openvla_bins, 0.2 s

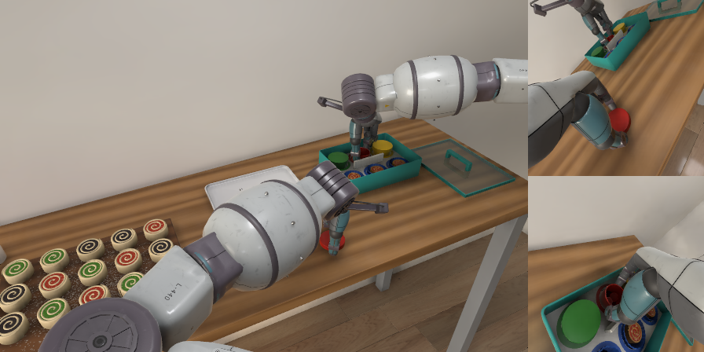R 291 -75 1165, 5 82 57, 59 -49 64, 29, tips 22 24 153, 22 92 155, 9 54 86. L 163 140 924, 5 81 58, -13 58 -80, 35, tips 22 -19 154, 21 -95 155, 9 -54 91. Camera 676, -5 -81 -58

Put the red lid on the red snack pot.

128 127 128 123 129 127 30 128 128 128 128 128 128 128 129 127 128 128 128 128 128 128 72 128 128 128 128 128 128 128 128 128
